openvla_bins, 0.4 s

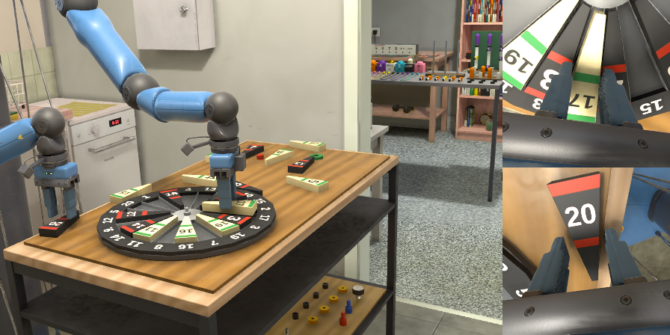R -462 109 1517, 5 96 29, -95 -4 31, 42. L -55 78 1471, 5 96 29, 22 -29 93, 32. Base. Camera 569, -5 -96 -29

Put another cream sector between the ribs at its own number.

129 139 131 128 128 128 115 129 137 131 128 128 128 71 128 128 128
